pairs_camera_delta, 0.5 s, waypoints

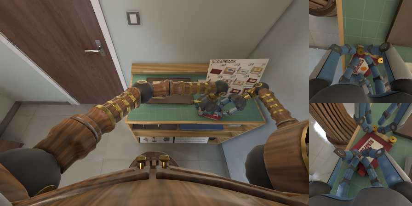R 482 65 890, -71 56 42, 17 -45 88, 16, tips 0 -18 179, 18 -1 179, 1 18 179, -18 -1 179. L 348 59 884, 0 50 87, -78 -55 31, 31, tips 0 26 178, 24 -6 177, -6 -24 177, -25 6 177. Base. Camera 849, 0 -50 -87

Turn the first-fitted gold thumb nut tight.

R: position x=+0 y=+5 z=+4 rotation rx=+0.0 ry=+0.1 rz=-0.1 grip=+12 index index_x=+0 index_y=+0 index_z=+0 middle middle_x=-3 middle_y=+13 middle_z=+5 ring ring_x=-18 ring_y=+8 ring_z=+6 | L: position x=+0 y=-7 z=-12 rotation rx=-0.2 ry=+0.1 rz=+0.1 grip=+6 thumb thumb_x=+0 thumb_y=+2 thumb_z=+0 index index_x=+4 index_y=+6 index_z=+2 middle middle_x=+6 middle_y=-4 middle_z=+2 ring ring_x=-3 ring_y=-6 ring_z=+1 | base forward=+0 left=+0 turn_left=+0.0
